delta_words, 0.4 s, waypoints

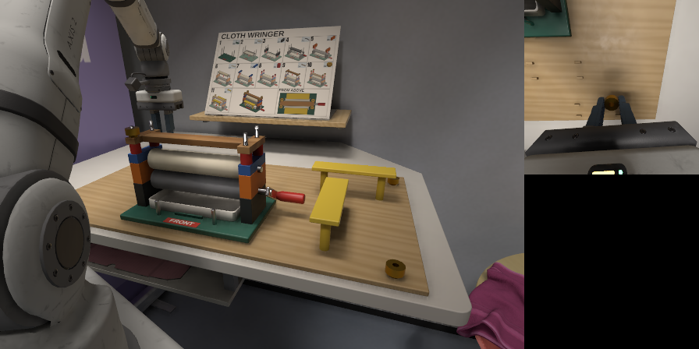R -272 194 805, 0 100 0, -96 0 27, 25. Camera 299, -1 36 93, 100 2 0

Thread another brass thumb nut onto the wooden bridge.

R right 71 up 35 near 76 ccw 40 tipright 1 close 11
